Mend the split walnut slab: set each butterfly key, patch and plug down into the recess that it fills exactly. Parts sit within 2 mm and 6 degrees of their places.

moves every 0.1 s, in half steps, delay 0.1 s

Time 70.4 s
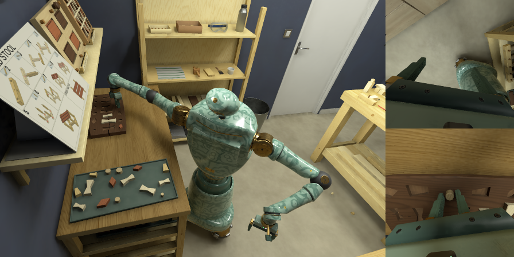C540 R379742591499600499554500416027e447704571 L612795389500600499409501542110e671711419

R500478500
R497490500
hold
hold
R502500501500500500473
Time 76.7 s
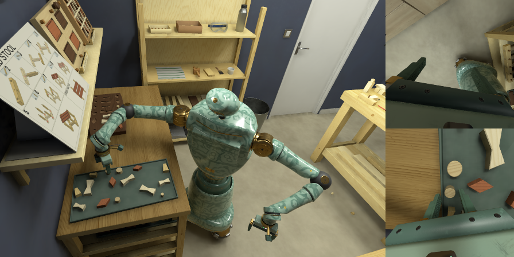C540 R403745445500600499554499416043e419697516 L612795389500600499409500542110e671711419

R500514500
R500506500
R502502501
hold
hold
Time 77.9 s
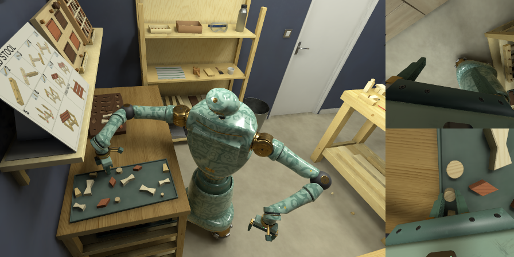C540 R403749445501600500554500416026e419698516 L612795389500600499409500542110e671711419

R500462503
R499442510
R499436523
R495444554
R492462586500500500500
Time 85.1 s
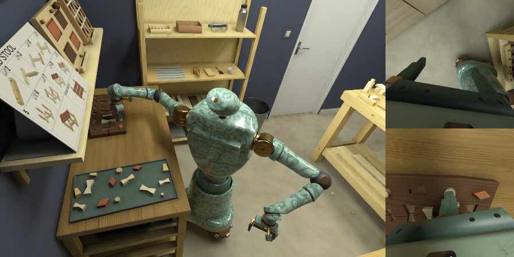C540 R392741554499600501554501416000e458706578 L613795389500600499409500542110e671711419

hold
hold
R500488497
R504474490498498499500
R513472466500494500500e497482500
R523480440499490502540e496486499
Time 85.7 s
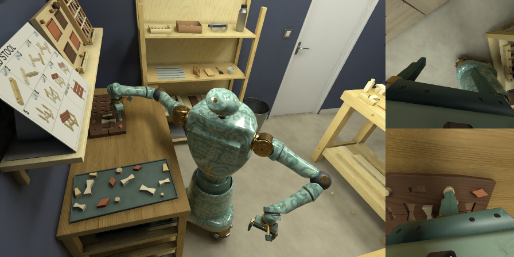C540 R392739553500600500554500416000e458703578 L612795389500600499409501542110e671711419

R530490417500488500540e493490496
R535494405500486500540
R537498400498486499540
R538498398498486499535e469486481
R537498397498486499500e461490474
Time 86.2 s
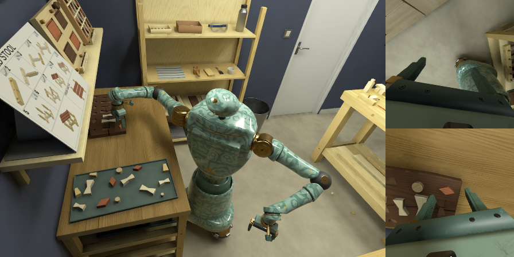C540 R401736531499600500563501423080e454699576 L612795389500600499409501542110e671711419

R537498397498486499500e455488466
R537500397498488499500e452488461
R538500398498488499500e448488453
R538498398500486500500e447488448
R538498398500486500500e443488435
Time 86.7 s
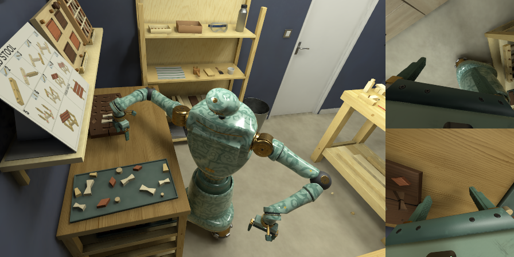C540 R411736503500600500572500431091e442696567 L612795389500600499409501542110e671711419

R537498397498486499500e444494430
R537498400497488500500
R541498404497488500500
R549500404498486499500
R554500407500486500500
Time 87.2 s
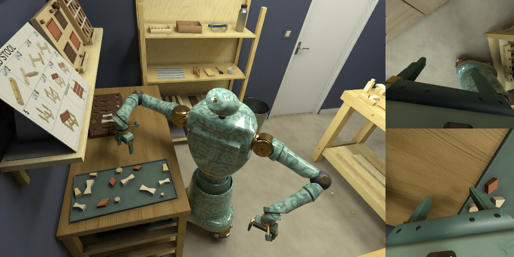C540 R422736475500600500580500441091e427694546 L612795389500600499409501542110e671711419

R559498411500486500500
R563498412498486499500
R562498413497488500500
R564498415497488500500e491492397
R565498413500486500500
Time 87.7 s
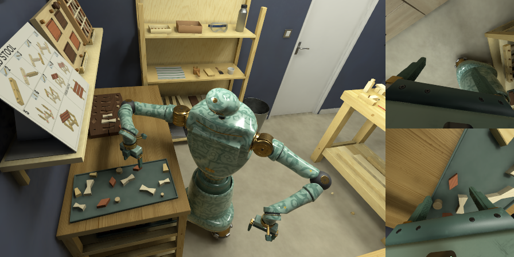C540 R438736450500600500587500451091e419694519 L612795389500600499409501542110e671711419

R564498415500486500500
R564500415498486499500
R557506422498488499500
R549512431497488500500
R535522451497486500500
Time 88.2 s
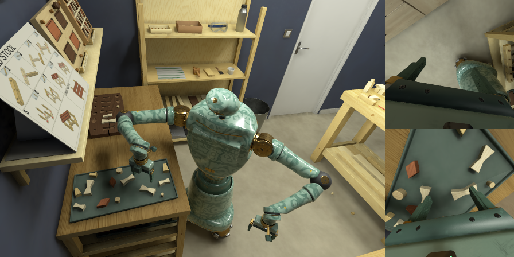C540 R455737427501600501593500463091e421692490 L612795389500600499409501542110e671711419

R519526472498486499500
R506522490498490499500
R501514498
hold
R500500500500498500500
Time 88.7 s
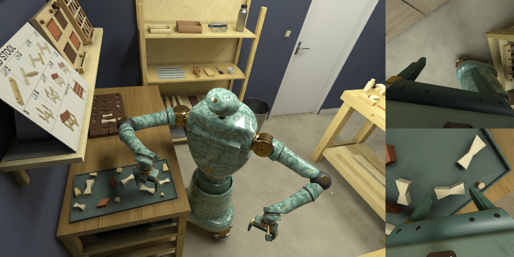C540 R461743420501600500596499472091e424696482 L612795389500600499409500542110e671711419

hold
hold
hold
R500510500
R500520500
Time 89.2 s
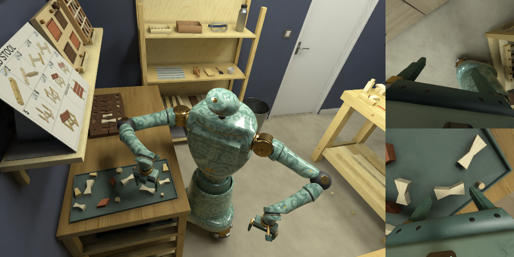C540 R461743419501600500596499473091e424696482 L612795389500600499409500542110e671711419

R500524500
R500520500
R500514500499498502500
R502508501
R502502501500500500500
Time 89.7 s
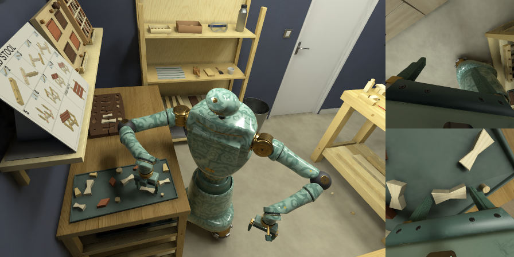C540 R461748419501600500596499474091e424699482 L612795389500600499409500542110e671711419

hold
hold
R499498502500500500460
R499498502500500500460
R500498500500500500460
R500500500500500500490
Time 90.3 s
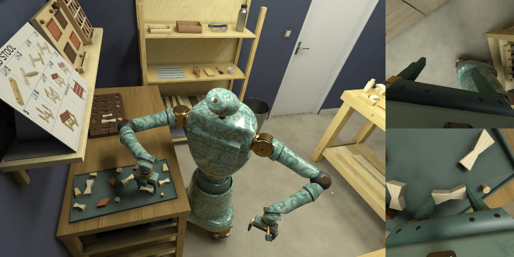C540 R461749419501600500596499473075e424699482 L612795389500600499409500542110e671711419

R500500500500500500490
R502498501500500500490
hold
hold
hold
R499500502
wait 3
R500482500
R500462503
R498444509
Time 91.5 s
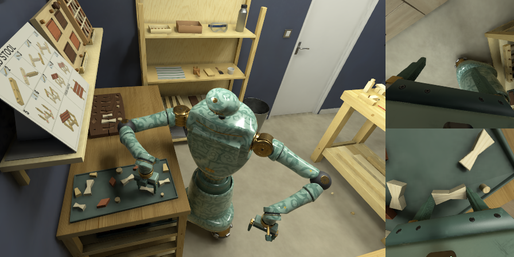C540 R461747419501600500596499474075e424699482 L612795389500600499409500542110e671711419

R489434519
R469444542500494500500
R452460567500488500500
R443480581500486500500
R439494585500486500500
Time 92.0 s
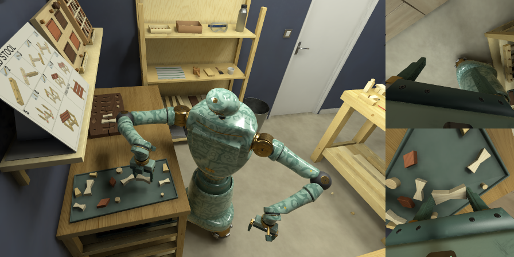C540 R454733428501600499598499478075e421691492 L612795389500600499409500542110e671711419

R438500587503486500500
R439500585503486500500
R438502584502488501500
R438502587502488501500
R439500585500486500500
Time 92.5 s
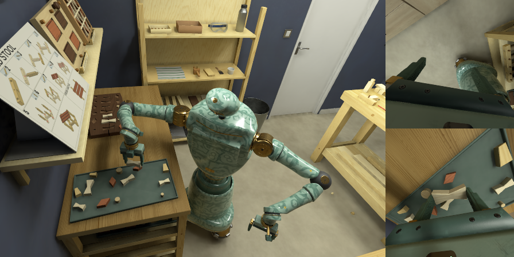C540 R437732451501600499600499491075e419693520 L612795389500600499409500542110e671711419

R439500585500486500500
R441500586502486501500
R442500585502486501500
R439500585502486501500
R438500587502486501500
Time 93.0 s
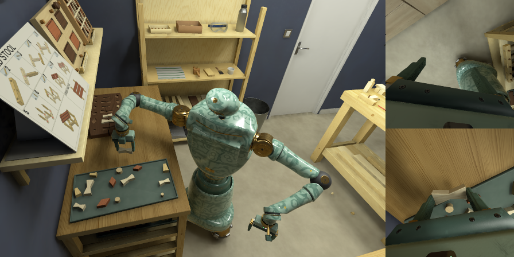C540 R421732474501600499600499504075e426693545 L612795389500600499409500542110e671711419

R441500586500486500500
R442500585500488500500e533510547
R439500585502488501500
R441500584502486501500
R442500585502486501500
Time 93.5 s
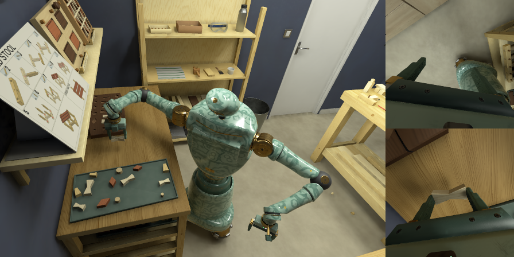C540 R404732497501600499599499517075e436695560 L612795389500600499409500542110e671711419

R442500585502486501500e520516523
R441500584502486501500e514518515
R439502582500486503500e508520507
R444504576500486503500
R451508569502486501500
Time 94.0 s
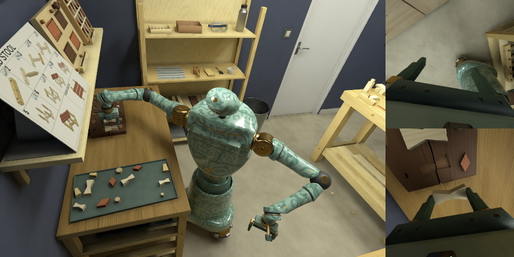C540 R388733520501600499595500530075e441698566 L612795389500600499409500542110e671711419

R464516551502486501500
R478524531502488501500
R488520514502492501500
R495512503500494500500
hold
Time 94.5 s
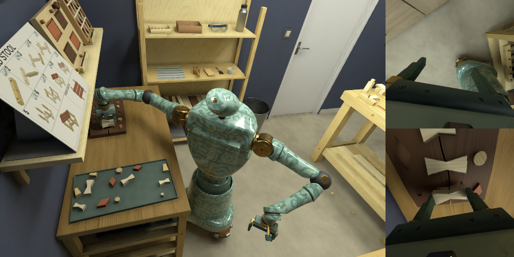C540 R380737532501600499591500540075e441702565 L612795389500600499409500542110e671711419

R500500500
hold
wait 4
R501506498500500503500
R501514498e502512501
R501514498e498514499
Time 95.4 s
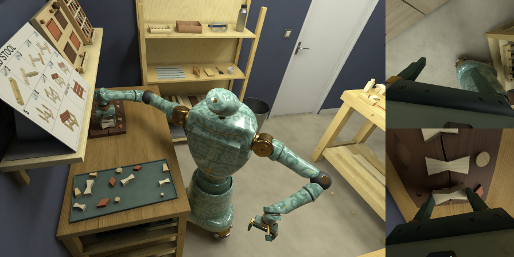C540 R379739532500600499591500542075e441703565 L612795389500600499409500542110e671711419

R500512500
R502510501
R502510501
R500510500
R500512500
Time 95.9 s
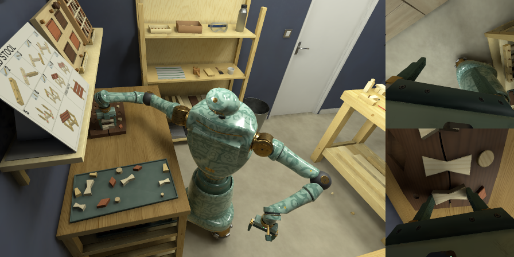C540 R380742532500600499591501542075e442705566 L612795389500600499409500542110e671711419

R500516500
R500518500500500500500
hold
hold
R500504500
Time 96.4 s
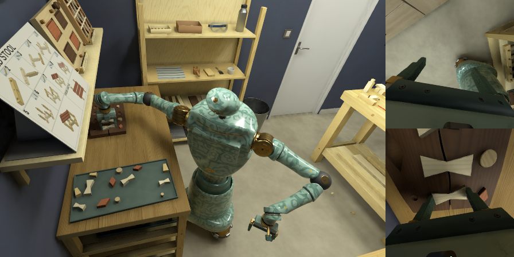C540 R380744532500600500591500542075e442705565 L613795389500600499409500542110e671711419

R500502500499500502510
R500500500499500502508
hold
hold
hold
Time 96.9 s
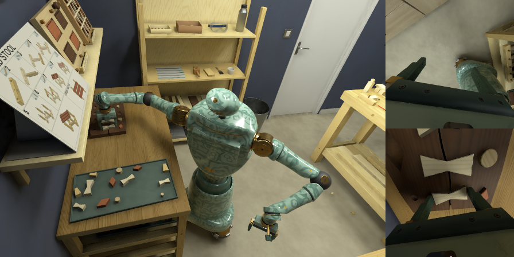C540 R380744532499600500591501542083e442706566 L612795389500600499409500542110e671711419

hold
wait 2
R501482498
R504466495
R518464476
R535470454501502498460e498488499
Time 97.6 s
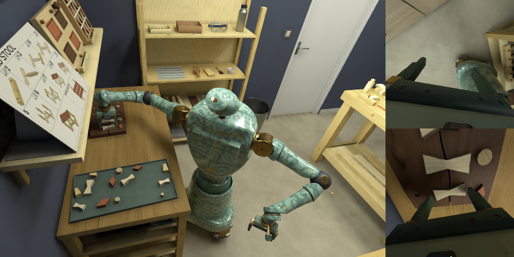C540 R380739531499600499591501542083e442704566 L612795389500600499409500542110e671711419

R548482433501502498460
R555492421498502499460
R559496416498502499478
R561498418e486488488
R561500415498502499500e480492480
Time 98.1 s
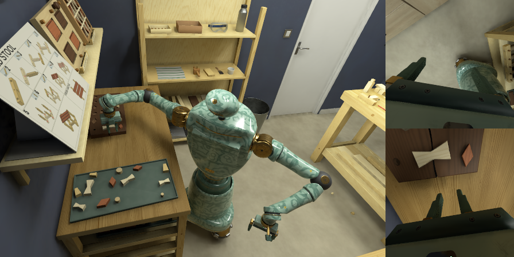C540 R395736511500600500592500540031e441699565 L612795389500600499409500542110e672711419

R559500414e475490473
R561500415498502499500e471488464
R561500415e469486460
R561498415498502499500e465488451
R561498415e462492443
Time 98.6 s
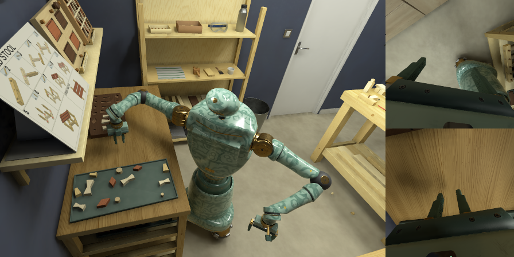C540 R411736488500600500592500539031e434696557 L612795389500600499409501542110e671711419

R561498415500502500500
R559500416500502500500
R561500415498502499500
R559498416498502499500
R562498419498502499500
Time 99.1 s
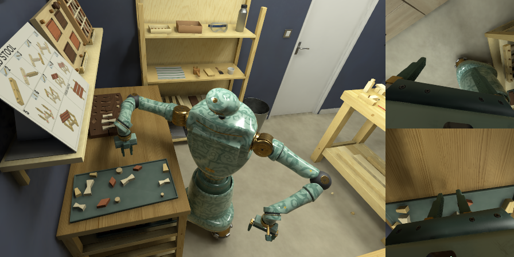C540 R427736465500600500593500537031e424694539 L612795389500600499409501542110e671711419

R568498422
R573498425498502499500
R576500428
R574500430500502500500
R575498432e507482400
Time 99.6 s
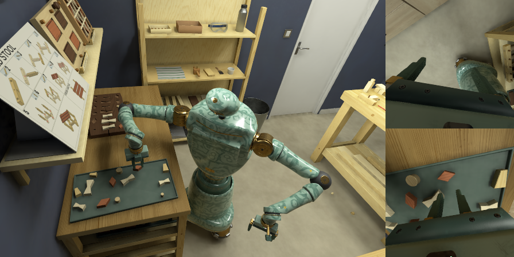C540 R447736444500600500594500535031e419692513 L612795389500600499409501542110e671711419

R576498431498502499500
R574498430
R576498431498502499500
R575498432
R569504436
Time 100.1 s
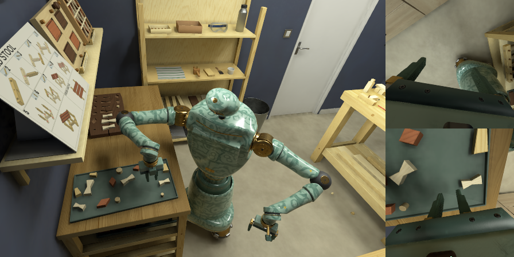C540 R468736425501600501594499533031e423688485 L612795389500600499409501542110e671711419

R560512443497502500500
R543522460
R524526476498502499500
R509522489
R503514497500502500500
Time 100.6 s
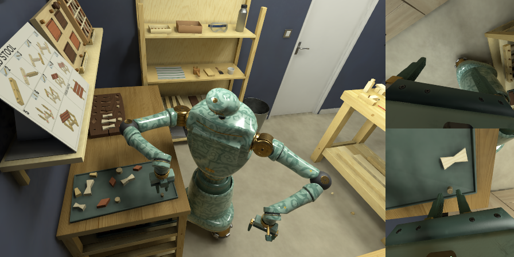C540 R480741414501600501595499532031e432689468 L612795389500600499409501542110e671711419

R502506501
hold
hold
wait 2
R500510500
R497520500
